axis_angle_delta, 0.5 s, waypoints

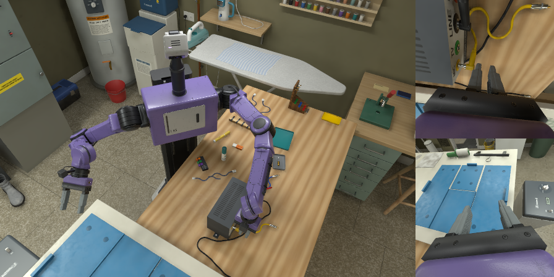R 417 -529 258, 71 -41 -58, -50 -87 1, 60. L 648 103 89, 5 -6 -100, 76 66 0, 17. Base. Camera 1100 -213 1267, -63 21 -74, 32 95 0

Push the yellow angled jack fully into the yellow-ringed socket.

right position: 0.0 0.0 0.0; gripper: 6.1
left position: -1.3 -2.1 -0.6; rotation: -0.21 -0.94 0.26 0.2
base: 0.0 0.0 0.1
